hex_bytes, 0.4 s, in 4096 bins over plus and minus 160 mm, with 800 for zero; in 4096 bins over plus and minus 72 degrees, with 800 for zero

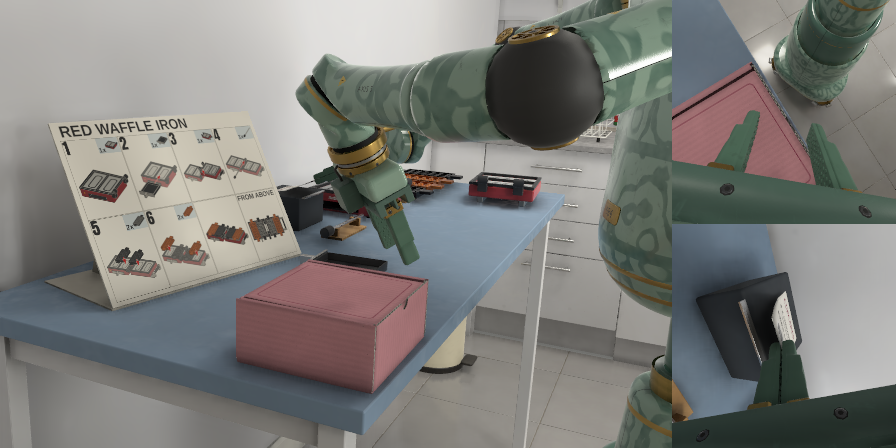R -24 278 1565, -81 43 39, -39 -90 19, 0. L 86 235 864, 40 89 23, 36 8 -93, 48. Base. Camera 391, 1 24 97, 100 -3 0

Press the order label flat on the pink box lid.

864A327318038287E4FFF6ED73671D8BC857697FFF800800800
